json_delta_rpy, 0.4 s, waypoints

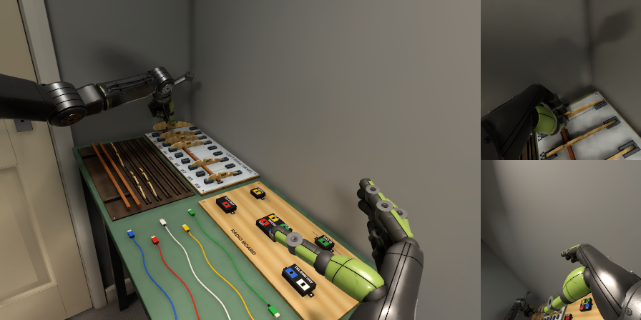R 417 -275 288, 19 98 7, 94 -20 26, 96, tips 15 -12 123, 21 106 124, 4 106 125, -13 107 122, -28 104 102. L 632 556 48, 27 -4 -96, -7 -100 2, 1, tips 15 -38 124, 21 -54 124, 5 -54 123, -10 -40 66, -21 -39 59. Base. Camera 174 -407 484, 57 67 -49, 79 -61 9

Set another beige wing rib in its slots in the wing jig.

{"right": {"position": {"x": 0.0, "y": 0.1, "z": 0.0}}, "left": {"position": {"x": -0.3, "y": 0.0, "z": -3.3}, "rotation": {"roll": 0.0, "pitch": 0.0, "yaw": -0.1}, "grip": 0.00, "thumb": {"thumb_x": 0.4, "thumb_y": -4.7, "thumb_z": -1.2}, "index": {"index_x": -0.3, "index_y": 2.8, "index_z": -1.0}, "middle": {"middle_x": 0.0, "middle_y": 1.6, "middle_z": -0.4}, "ring": {"ring_x": -0.1, "ring_y": -0.1, "ring_z": -0.5}, "little": {"little_x": 0.3, "little_y": 0.0, "little_z": -0.3}}, "base": {"forward": -0.1, "left": 0.1, "turn_left": 0.0}}
